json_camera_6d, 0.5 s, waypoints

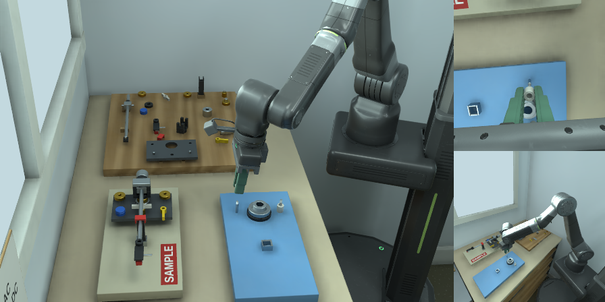R 28 79 1296, -16 83 54, -10 -56 82, 14. Base. Camera 888, 4 -83 -55
{"arm": {"position": [0.028, 0.079, 1.296], "rotation": [-0.983, -0.074, -0.171, -0.101, -0.560, 0.822], "gripper": 0.014}, "base": [0.000, 0.000, 0.000]}

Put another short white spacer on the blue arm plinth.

{"arm": {"position": [0.026, 0.097, 1.309], "rotation": [-0.983, -0.074, -0.171, -0.101, -0.560, 0.822], "gripper": 0.000}, "base": [0.000, 0.000, 0.000]}
